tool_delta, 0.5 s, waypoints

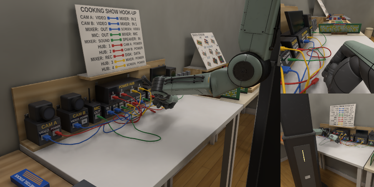R 93 380 1101, -31 79 54, 78 -12 62, 0, tips 27 53 96, 23 58 149, 8 53 90, -13 49 80. Base. Camera 426, 0 27 96, 100 1 0

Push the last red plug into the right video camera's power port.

R512488526497501500500t500500500i500500500m500500500r500500500 B500500500
